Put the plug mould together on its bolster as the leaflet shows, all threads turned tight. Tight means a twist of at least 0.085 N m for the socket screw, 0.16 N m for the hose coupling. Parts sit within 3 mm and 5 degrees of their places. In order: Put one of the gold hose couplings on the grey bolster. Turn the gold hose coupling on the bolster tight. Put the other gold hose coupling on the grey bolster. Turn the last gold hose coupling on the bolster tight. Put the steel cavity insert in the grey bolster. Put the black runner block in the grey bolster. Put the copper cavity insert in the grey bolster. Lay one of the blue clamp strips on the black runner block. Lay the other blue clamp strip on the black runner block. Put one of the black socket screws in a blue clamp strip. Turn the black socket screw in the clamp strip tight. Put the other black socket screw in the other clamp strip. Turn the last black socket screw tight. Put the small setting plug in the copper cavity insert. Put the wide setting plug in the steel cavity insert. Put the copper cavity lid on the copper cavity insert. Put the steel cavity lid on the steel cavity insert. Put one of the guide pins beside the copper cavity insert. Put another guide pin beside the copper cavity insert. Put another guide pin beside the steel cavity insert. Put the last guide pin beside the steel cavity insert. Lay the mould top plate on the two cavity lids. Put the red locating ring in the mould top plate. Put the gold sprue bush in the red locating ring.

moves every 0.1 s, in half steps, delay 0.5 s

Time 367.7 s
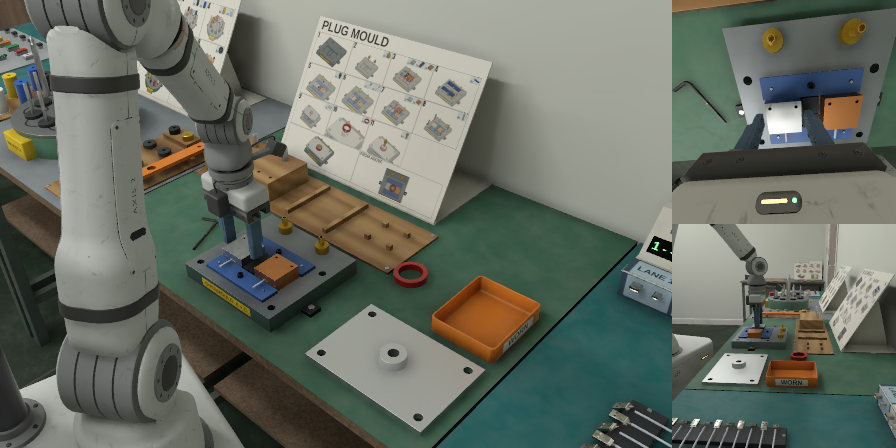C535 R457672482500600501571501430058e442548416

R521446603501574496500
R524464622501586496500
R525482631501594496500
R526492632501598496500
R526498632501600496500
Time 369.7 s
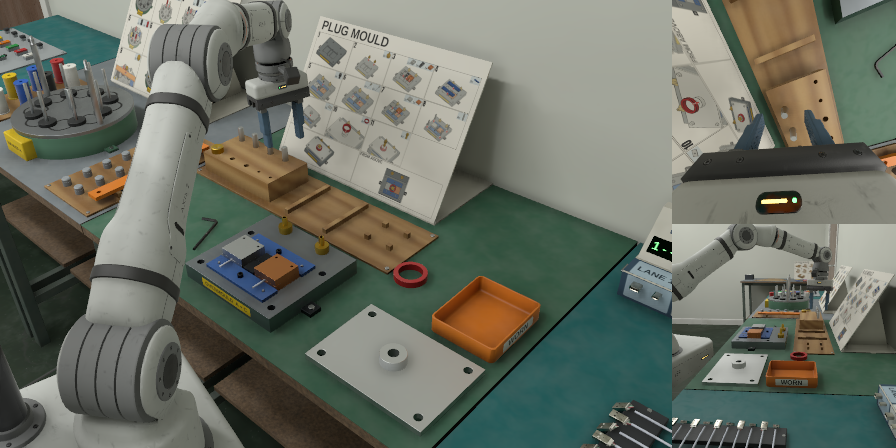C535 R470661556504600493414500449058e451587470

R497534500500500500500
R498534499
R500530500
R500524500
R500512500
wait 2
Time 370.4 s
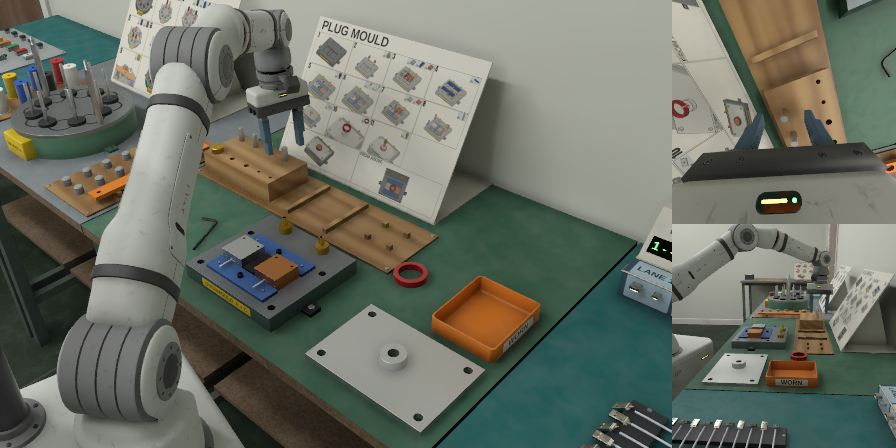C535 R470666556504600493414500449058e451588470

hold
hold
hold
R500480500
R500460500
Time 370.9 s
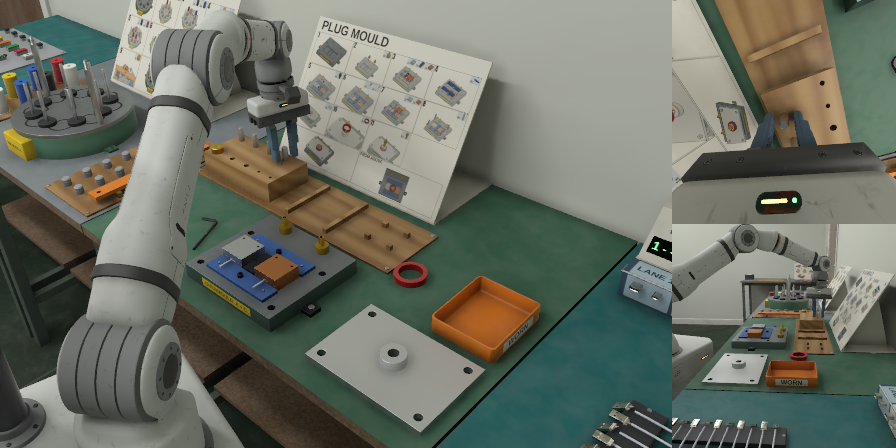C535 R470670556504600493414500449027e451589471

R500450500
R500454500
R500472500
hold
hold
hold
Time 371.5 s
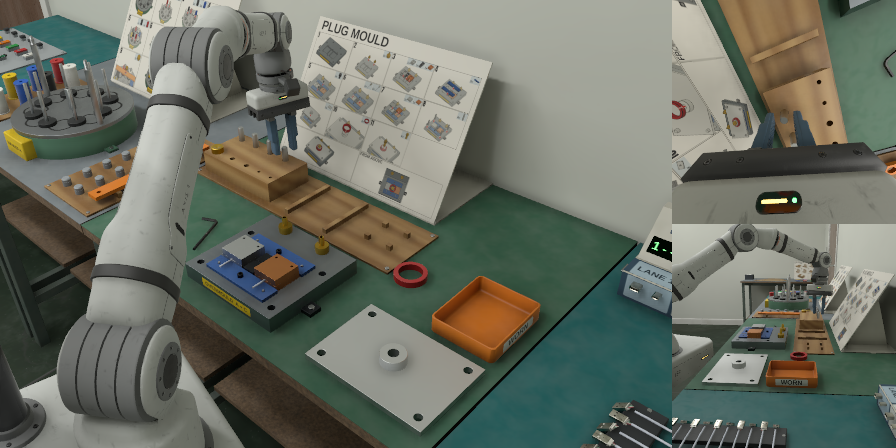C535 R470665556504600493414500449027e451588471

R500504500500532500500
R500508500500564500500
R501514498500574500500
R500518497500564500500
R498528499500538500500
R500538500500514500500
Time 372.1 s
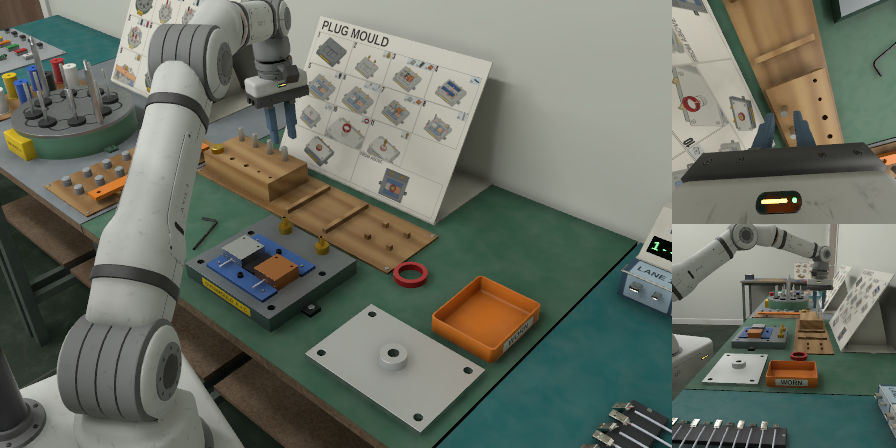C535 R470660556504600493414500449027e451586470

R500536500
R500526500
R500514500
hold
hold
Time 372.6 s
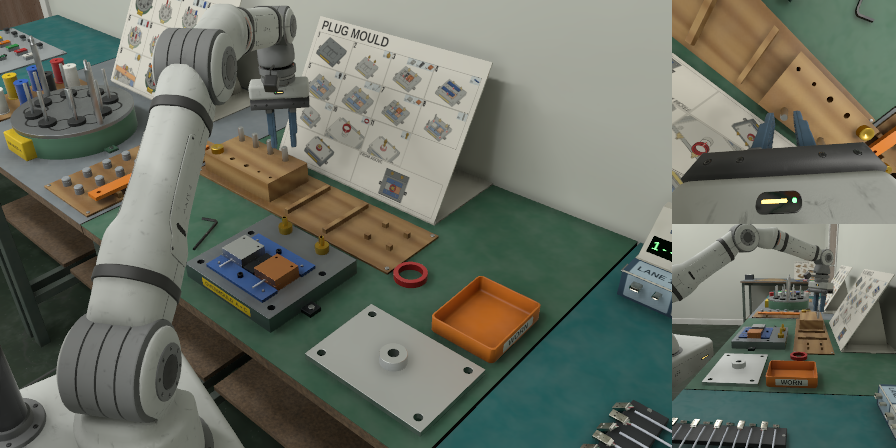C535 R470666556500600492400500499027e452589471

hold
hold
R500498500500500500473
hold
hold
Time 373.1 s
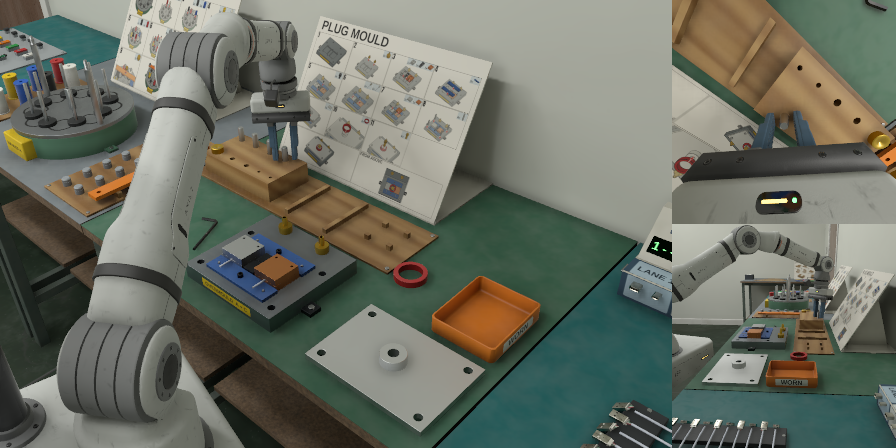C535 R470670556500600492400500499027e453590472

hold
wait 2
R500498500
R500482500
R498464499
R499446494
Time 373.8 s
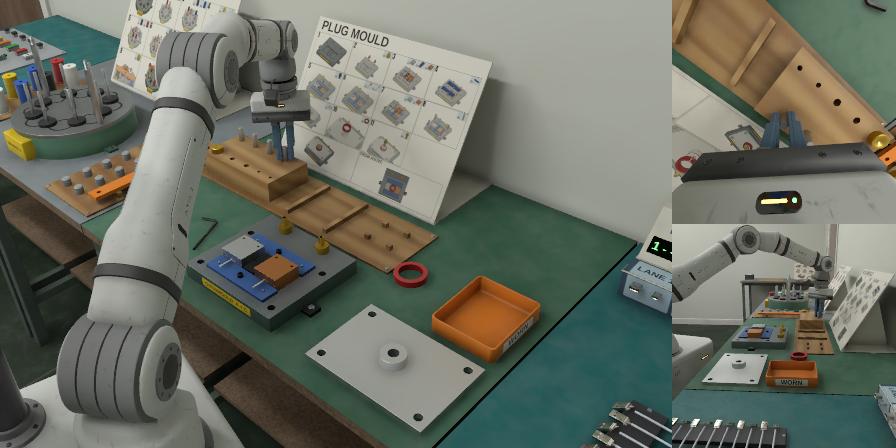C535 R470670556500600492400500499011e453590472

R499442482
R500452442
R499470400
R499484375
R498492366
R497498364
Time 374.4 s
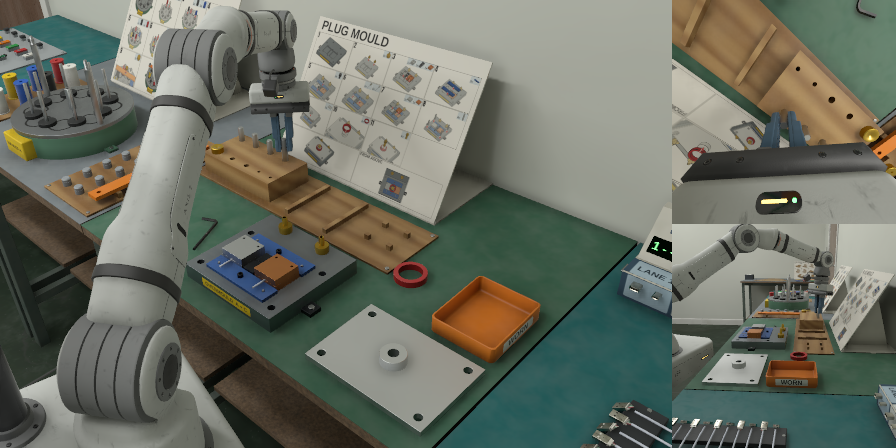C535 R470664555500600492400500499011e452588471

R499498362
R499498365
R499498365
R497498364
R497498364
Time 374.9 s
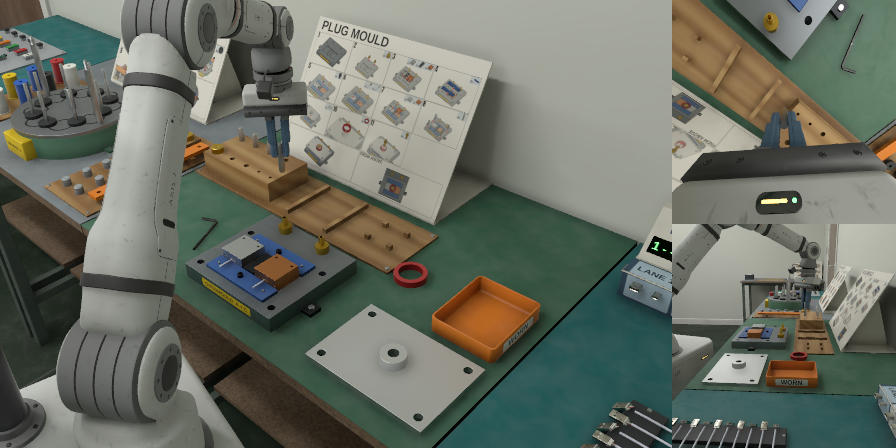C535 R470657531500600493400500499011e450566450

R499498365
R498500366
R498504366
R498510372
R500524393
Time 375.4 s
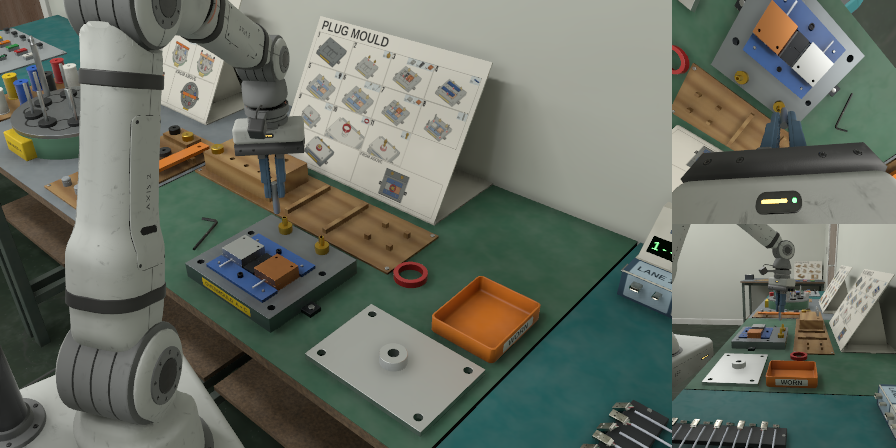C535 R470657495500600493400500499011e446551423

R500536422
R500538457
R501530483
R501518496
hold
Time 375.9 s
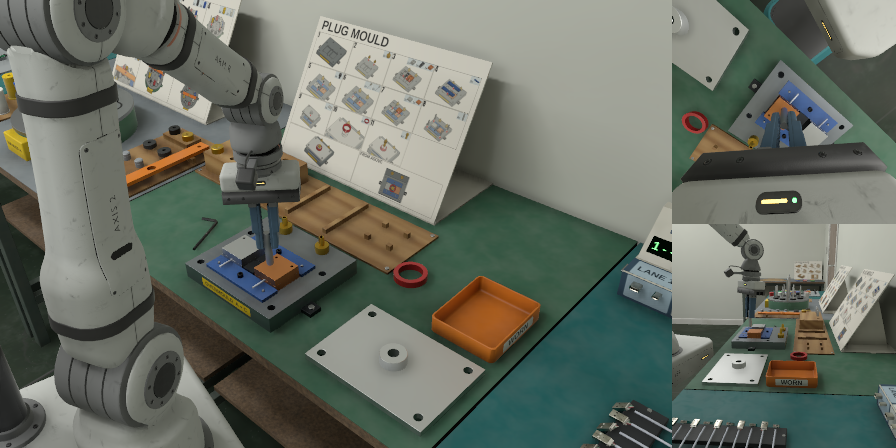C535 R470658460500600493400500499011e439545397

hold
R500498503
hold
R502504501
R503510500
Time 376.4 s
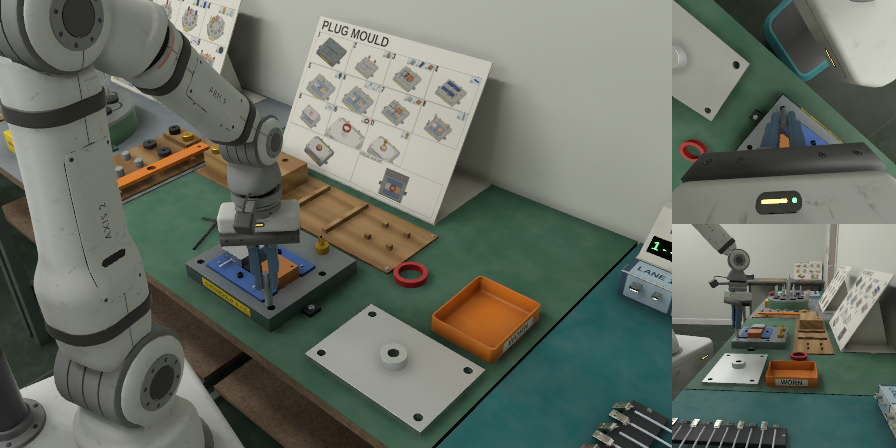C535 R470666449500600492400500499011e438545394

R503512500
R503510500
R500504500
hold
hold
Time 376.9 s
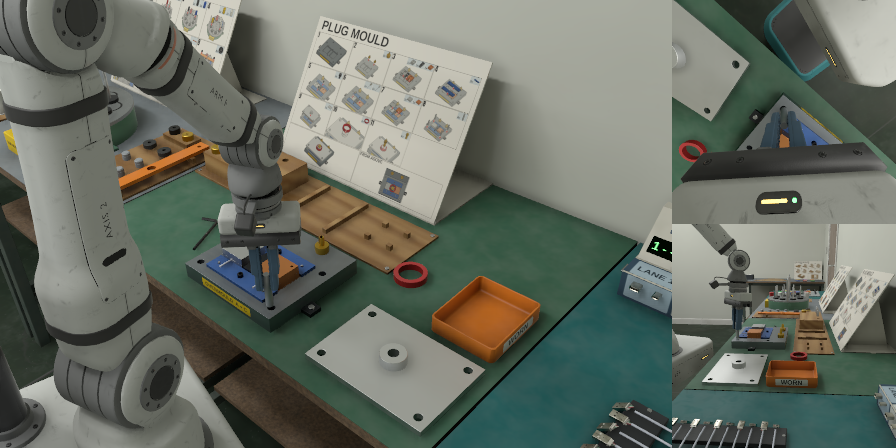C535 R470667449500600492400500499011e438545394

R500500500
R500502500
R500510500
R500518500
R500520500
R500516500
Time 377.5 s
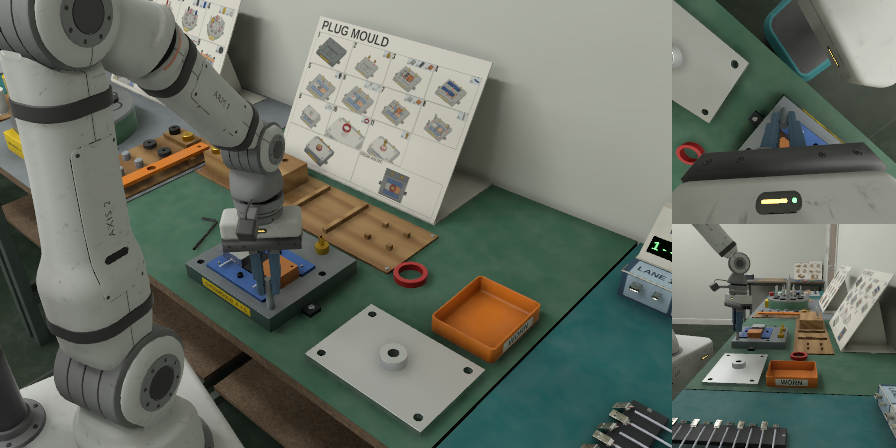C535 R470669449500600492400500500011e439545396

hold
hold
R500500500
hold
R500500500500500500516
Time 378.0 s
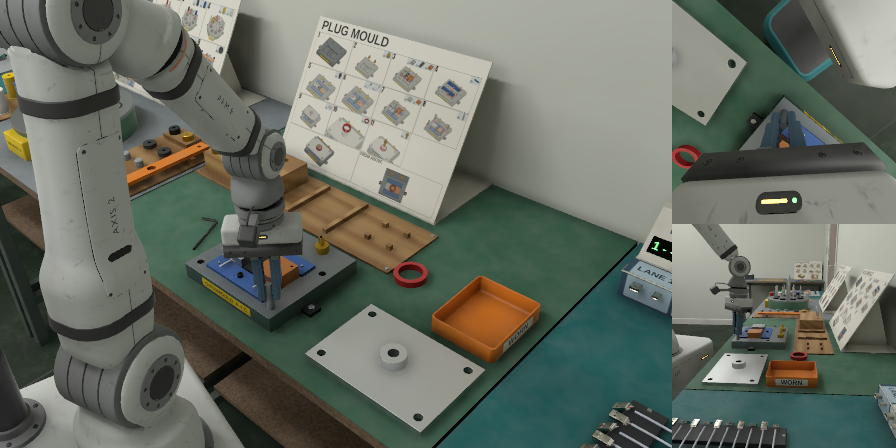C535 R470672449500600492400500500011e440545399

hold
hold
hold
hold
hold
R500498500
